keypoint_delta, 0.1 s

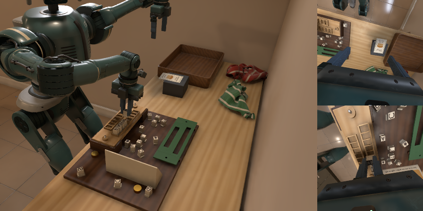R -92 591 837, -6 100 -4, 92 4 -39, 17. L 23 380 1169, 0 100 0, 38 0 92, 110. Base. Camera 715, 3 55 83, 100 -6 0

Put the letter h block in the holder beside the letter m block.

R500504500516502493485500506 L500500500 B500500500
